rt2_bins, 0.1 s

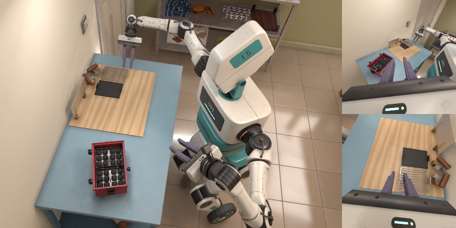R 339 -589 87, 30 50 -82, 86 -51 0, 30. L 409 189 444, 20 -85 -49, -91 -35 23, 30. Base. Camera 742 697 1434, -30 -52 -80, -91 40 8

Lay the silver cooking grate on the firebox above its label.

0 128 127 128 128 128 128 196 128 128 128 128 128 128 196 128 128 128
